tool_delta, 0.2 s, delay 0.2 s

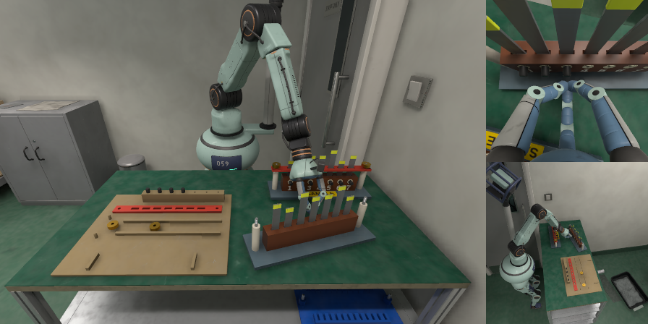R 207 434 523, 15 80 -58, -94 29 16, 0, tips 0 -5 146, 5 5 147, -7 4 147. Base. Camera 493, 0 47 88, 100 0 0

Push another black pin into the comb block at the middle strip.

R505509485502495502501t500498499i498497496m502498497 B500500500
